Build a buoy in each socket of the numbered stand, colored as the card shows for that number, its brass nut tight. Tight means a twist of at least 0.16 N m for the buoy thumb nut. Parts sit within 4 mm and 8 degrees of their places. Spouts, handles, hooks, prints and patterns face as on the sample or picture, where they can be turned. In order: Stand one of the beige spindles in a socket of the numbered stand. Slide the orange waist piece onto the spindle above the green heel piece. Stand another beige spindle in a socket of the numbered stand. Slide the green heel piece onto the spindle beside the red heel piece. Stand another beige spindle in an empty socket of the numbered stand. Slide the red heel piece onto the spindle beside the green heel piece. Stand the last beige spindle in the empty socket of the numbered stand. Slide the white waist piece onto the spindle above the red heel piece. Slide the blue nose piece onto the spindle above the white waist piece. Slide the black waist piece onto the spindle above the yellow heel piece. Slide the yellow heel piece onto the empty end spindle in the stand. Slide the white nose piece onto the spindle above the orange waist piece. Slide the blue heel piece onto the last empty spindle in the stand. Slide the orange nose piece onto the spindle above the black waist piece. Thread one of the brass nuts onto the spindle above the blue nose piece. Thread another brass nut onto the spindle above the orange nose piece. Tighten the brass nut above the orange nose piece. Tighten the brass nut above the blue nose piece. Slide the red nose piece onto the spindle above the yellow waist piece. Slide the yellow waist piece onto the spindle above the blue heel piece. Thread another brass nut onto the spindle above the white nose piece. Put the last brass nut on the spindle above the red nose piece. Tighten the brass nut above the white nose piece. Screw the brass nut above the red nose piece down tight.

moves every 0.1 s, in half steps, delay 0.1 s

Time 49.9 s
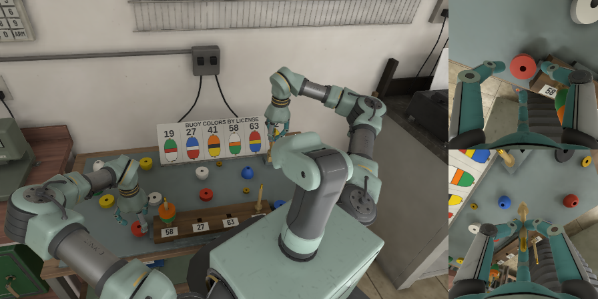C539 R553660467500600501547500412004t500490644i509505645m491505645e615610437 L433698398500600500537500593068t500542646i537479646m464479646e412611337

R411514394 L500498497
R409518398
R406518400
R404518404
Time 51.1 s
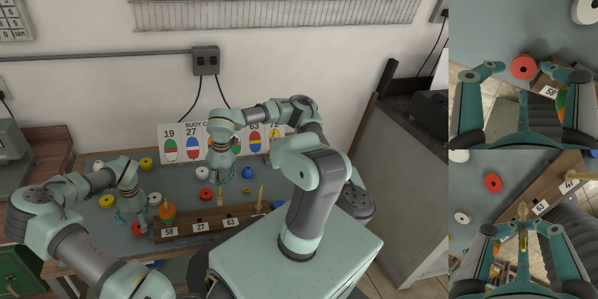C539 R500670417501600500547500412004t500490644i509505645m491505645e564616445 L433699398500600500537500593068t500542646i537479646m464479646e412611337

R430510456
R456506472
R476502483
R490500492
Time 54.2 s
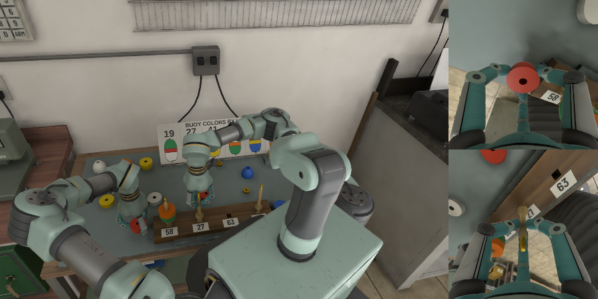C539 R485683408500600500544500410012t500485645i512507645m488507645e547625441 L433701398500600500538500593047t500531645i527484646m472484645e412613337

R506390501t500497501i504502501m496502501 L521370502500510500500t500477491i471518485m529517485
R516378516t500501501 L531370503500510500500i471517485
R531386534 L541374506500510500500t500478491i472517485
R555410562 L557382509500510500500m528516486
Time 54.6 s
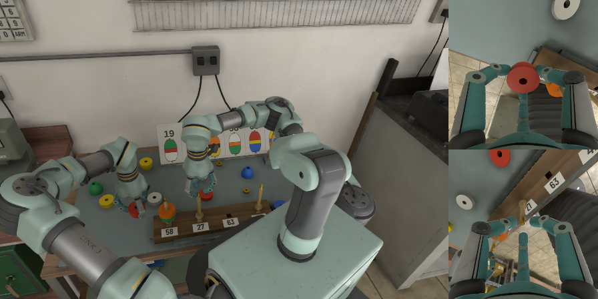C539 R486664409500600500544500410026t500479646i518510646m482511646e550609441 L436676399500600500544500590048t500532646i527484646m472484645e416596334

R572438582t500499500 L572392513500510500500
R584470595 L594410515498510501500
R586490599 L609430519498510501500
R587506600 L621458520500510500500e562468554
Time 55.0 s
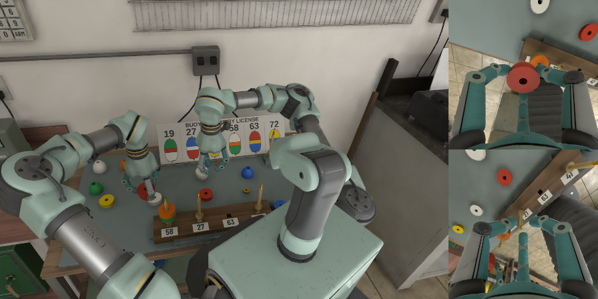C539 R497654422500600500544500410026t500479647i518510646m482510646e563604443 L447660401500600500549500587048t500532646i527484646m472484645e421587337

R587512600 L624482521500510500500
R586516599 L623504519499510498500i473516486
R586514599 L616516516499510498500
R585514597 L597520513500508497500
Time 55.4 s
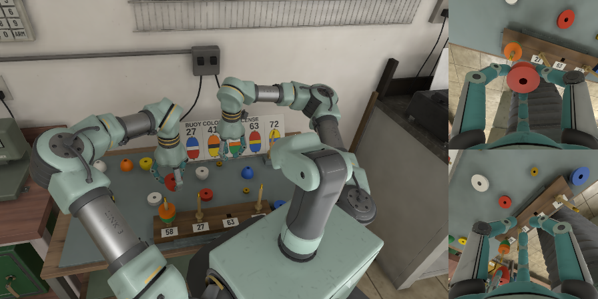C539 R512656440500600499544499410026t500479647i518510646m482510646e582605444 L469655405499600500554501584048t500532646i527484646m472484645e432582347

R585514597 L573516510502508499500
R582514597 L545510505
R583514598 L526506502
R583514598 L512502499
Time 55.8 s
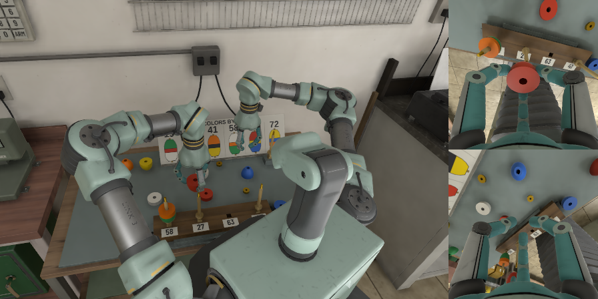C539 R527659458500600499544499410026t500479647i518510646m482510646e595607443 L484658408500600500558500581048t500532646i528484646m472484645e440584355

R585514597
R585514597
R585514597
R582514597
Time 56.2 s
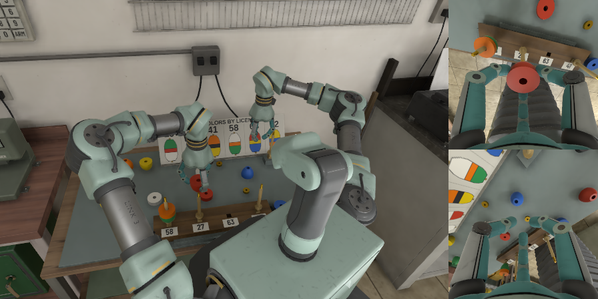C539 R542662476500600499544499410026t500479647i518510646m482510646e603609441 L485659408500600500558500581048t500532646i528484646m472484645e441584356

R578514592
R565510576
R552506557
R531502534
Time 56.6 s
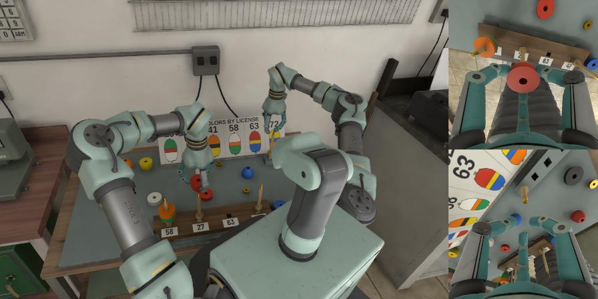C539 R557665494500600499544499410026t500479647i518510646m482510646e604610441 L485659408500600500558500581048t500532646i528484646m472484645e441585355

R518500519
R507498507
hold
hold
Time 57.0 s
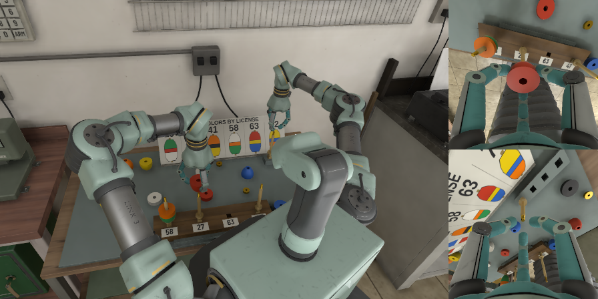C539 R561666499500600500544500410026t500479647i518510646m482510646e603611442 L485659408500600500558500581048t500532646i528484646m472484645e441584355

hold
hold
hold
R497496492 L498498494
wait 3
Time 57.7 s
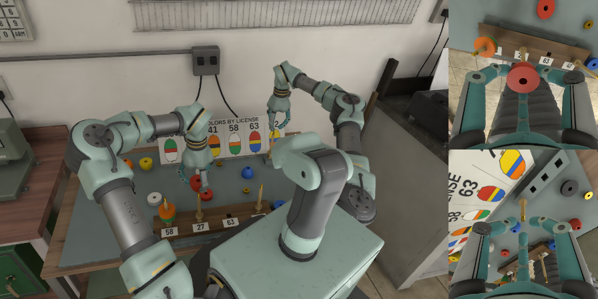C539 R561666499500600500544500410026t500479647i518510646m482510646e603611442 L485659408500600500558500581048t500532646i528484646m472484645e440584355

R498512497 L498514497
R498530497 L498530497
R499552496 L499544496
R499562496 L500546497
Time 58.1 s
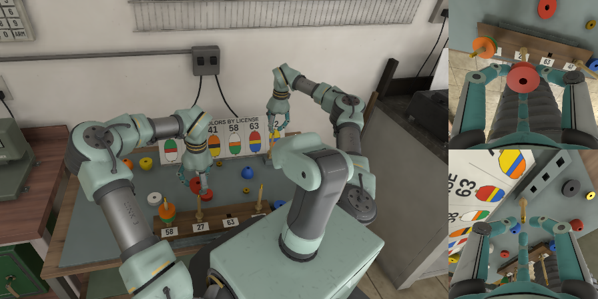C539 R561669499500600500544500410026t500479647i518510646m482510646e603612442 L485662408500600500558500581048t500532646i528484646m472484645e440586356

R499562496 L500562497
R499556496 L499580496
R499540496 L499598496
R499526496t500504500i497498500m503498500 L499600496
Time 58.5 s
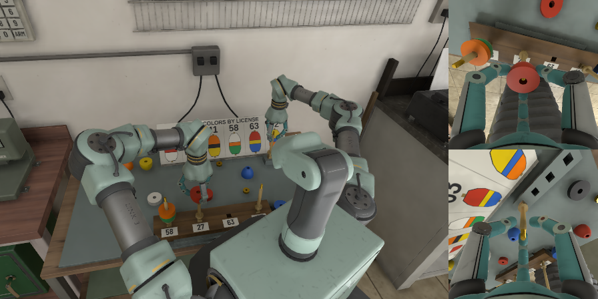C539 R561681498501600500544499410026t500479647i518510646m482510646e604619442 L485677408500600500558500581048t500532646i528484646m472484645e438595360

R499510496501498502500t500511500i491495500m509495500 L500588497
Rt500508496i490494495m510494495 L500570497
Rt500502500i498499500m502499500 L500546497
Rt500502499i498499499m502499499 L499528498t500484494i478512490m521512491
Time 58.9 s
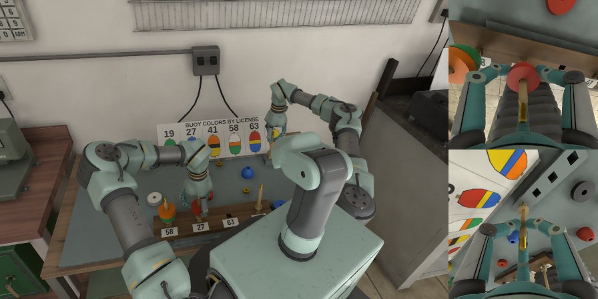C539 R561683498500600500545500411009t500487645i511506645m489506645e605620442 L485690408500600500559500581048t500532646i528484646m472484645e438603362

Rt500515494i483491491m516491491 Lt500494499i492504498m508504498
Rt500526484i469483475m530483476 Lt500501500i501500500m499500500
Rt500530478i465480466m535480466 Lt500502500i502499500m498499500
R499494498t500528479i466480467m534480467 L499496496t500503500i502499500m498499500
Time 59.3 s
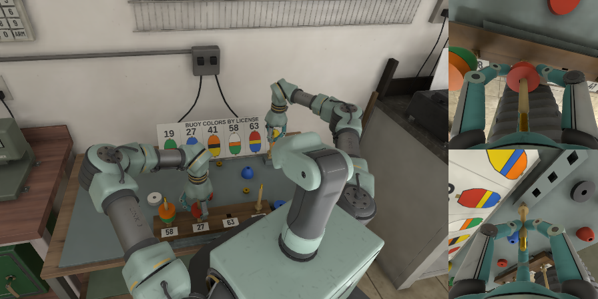C539 R561683498500600500545500411005t500490645i509505645m490505644e605620442 L485693408500600500558500581051t500533646i529483646m471483646e438605363

R499476498t500527480i467480468m533481468 L499478496t500504500i503498500m497498500
R499454496 L499450496t500512500i511494500m490494500
R494426485i467480467 L497416500
R485414469 L491392501500498500500t500503500i503498500m497498500
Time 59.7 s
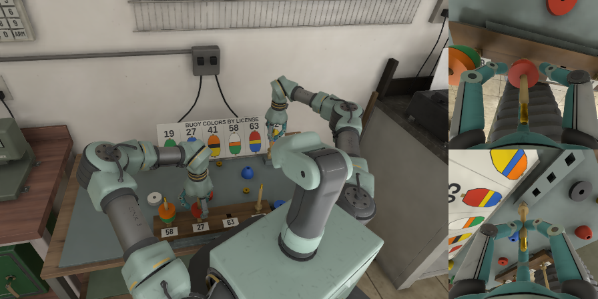C539 R561679498500600500545500410005t500490644i509505644m491506644e604618442 L485688408500600500558500581066t500542646i535479646m465480646e438603362

R467418442 L478380510
R454436417 L465384520m502501501
R441460397 L442414533
R438476390 L424454545
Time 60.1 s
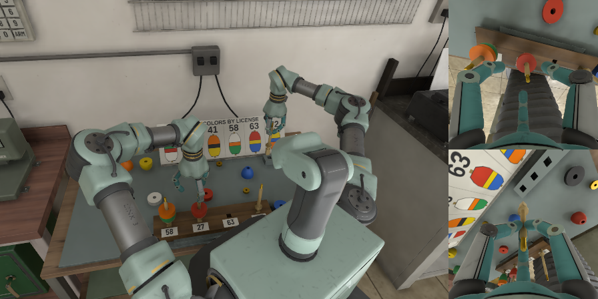C539 R553665486500600501545501411004t500490644i509505644m491505644e608611440 L479666411500600500558500582069t500542646i536479646m463479647e438590357

R437488388 L408502554
R437496388 L405538556
R437502388 L407566555
R436506386 L412578552
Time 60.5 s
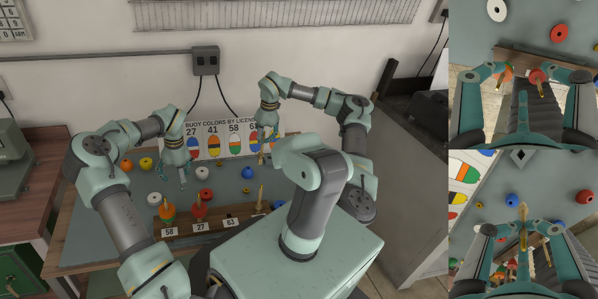C539 R544664469500600501545501410004t500490644i509505644m491505644e608611440 L465669420501600499558500582068t500542646i536479646m464479647e436593357

R437508388 L417586548
R437510388 L420588546
R437512388 L423590544
R437514388 L431588541
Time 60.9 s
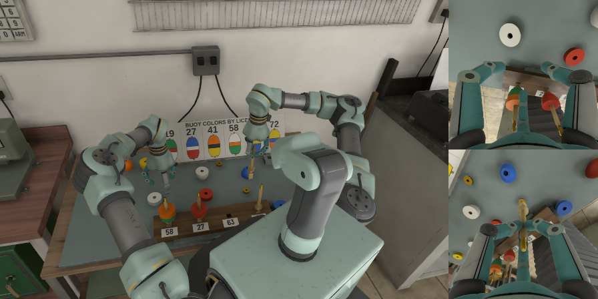C539 R532666449500600501545501411004t500490644i509505644m491505644e603612442 L450684429501600499558500582068t500542646i536479646m464479647e436606362

R437516388 L442574533
R438516390 L457556523
R439516391 L473532514
R444516398 L483518507
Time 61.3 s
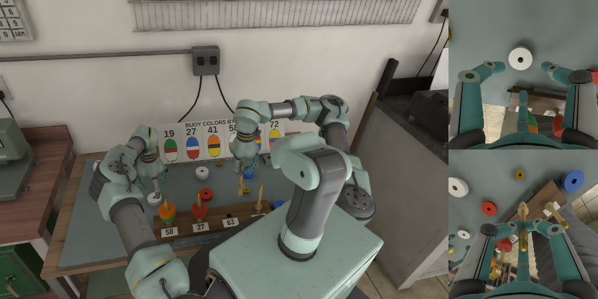C539 R521670430500600501545501411004t500490644i509505644m491505644e591614445 L440698436501600499558500582068t500542646i536479646m464479647e439619367

R453514416
R465510436 L496502498
R477504460
R486502473
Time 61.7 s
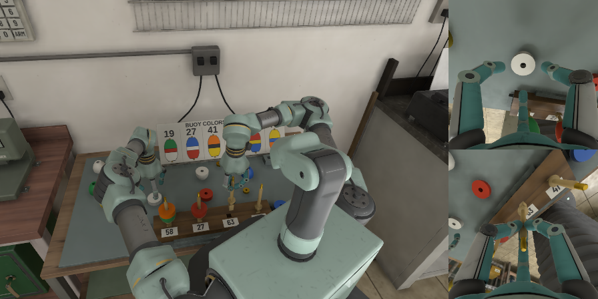C539 R513672415500600500545500411004t500490644i509505644m491505644e577617446 L438700437500600500558500582068t500542646i536479646m464479647e441623368

hold
Rm534481467
hold
hold
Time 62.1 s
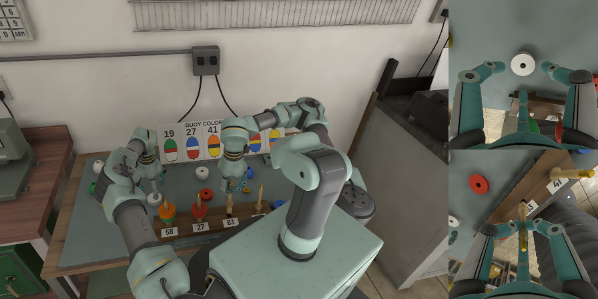C539 R512673413500600500545500411004t500490644i509505644m491506644e573618446 L438700437500600500558500582068t500542646i536479646m464479647e441623368

hold
hold
hold
R502498499
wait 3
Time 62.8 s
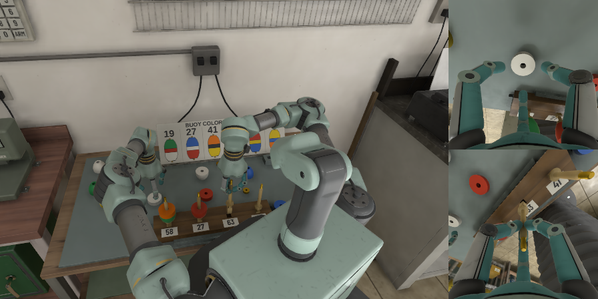C539 R512673414500600500545500411004t500490644i509505644m491506644e574618446 L438700437500600500558500582068t500542646i536479646m464479647e441623368

R500512497500502500500 L501516494
R500526497500504500500 L501536494
R502536496 L501558494
R500534497 L500564497
R500532497 L500554497
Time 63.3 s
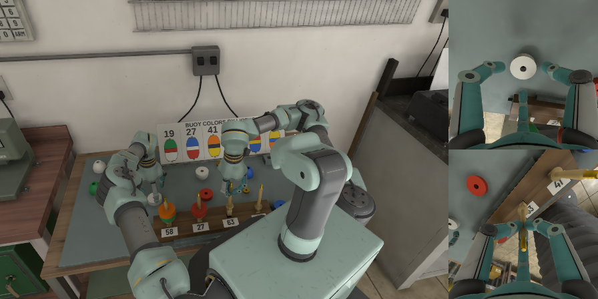C539 R512677414500600500543500410004t500490644i509505644m491506644e574620446 L438705437500600500558500582068t500542646i536479646m464479647e441626368

R499530496 L502536496t500497501i497502501m504502500
R499524496 L501516494t500489501i491506501m510506500
R499516496 Lt500492499i489507498m512507497
Lt500498500i498502500m502501500
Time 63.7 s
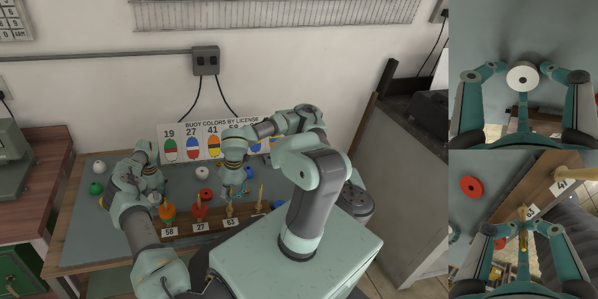C539 R512683413500600500543500410004t500490644i509505644m491506644e574624447 L438713437500600500558500582061t500538647i534480647m467481647e443632369

Rt500521487i473484477m527484478 Lt500495499i495503499m504503499
Rt500507496i490494494m510494494 L499496496500498500500t500482495i481510493m518510493
Rt500499500i501500500m499500500 L499494496t500471488i467519482m533519482
R500500497500498500500t500498500i502501500m499501500 L501474494t500469485i463522476m537521476
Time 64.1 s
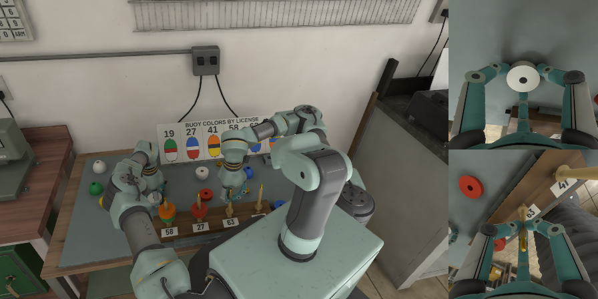C539 R512683413500600500543500410005t500489645i509505645m491505644e574625447 L438713437500600500558500582049t500533646i529483646m472484646e443632369

R500498497t500500499i499500500 L505450494t500474488i468520481m532519481
R500480497t500499500i500501500m500501500 L514416488t500477491i471518485m529517485
R500454497t500494500i506504500m495503500 L525396480t500479491i473517486m527516486
R500422497t500481501i517509500m484509501 L542384469t500480492i474516487m526516487
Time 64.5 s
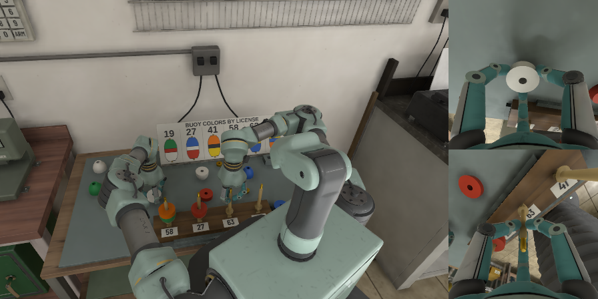C539 R512682413500600500544500410011t500487645i511507645m488507645e574623447 L440704436500600500557500582047t500531646i528484646m473484646e439623367

R502402499t500474501i524513501m477513501 L557388460i475515488m525515488
R505404514t500478501i520511501m480511501 L572396452t500480493
R513424532t500488501i512507501m488507501 L580404447
R523464562 L585412443
